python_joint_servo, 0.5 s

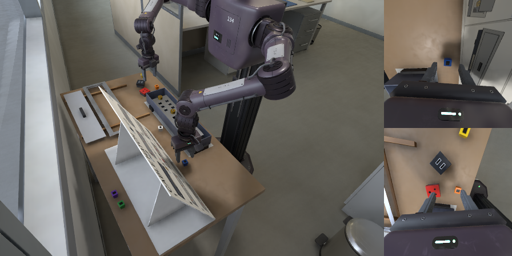R joints 92 79 -114 122 -72 -11 27, 348 -333 93, 0 -1 -100, -97 -24 0, 62. L joints 93 45 -121 96 -61 -1 44, 471 245 54, 0 0 -100, 99 -11 0, 54. Torso joints 773. Base. Camera 841 774 830, -43 -58 -69, -83 55 6
right.servo_j([1.614, 1.374, -1.982, 2.122, -1.250, -0.191, 0.477])
right.gripper.move(0.062)
left.servo_j([1.629, 0.793, -2.113, 1.683, -1.064, -0.015, 0.761])
left.gripper.move(0.054)
torso.move(0.773)
base.move(0.000, 0.000, 0.000)

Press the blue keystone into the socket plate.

right.servo_j([1.616, 1.378, -1.976, 2.126, -1.259, -0.187, 0.479])
left.servo_j([1.574, 0.771, -2.120, 1.640, -1.020, -0.035, 0.745])
left.gripper.move(0.038)
torso.move(0.771)
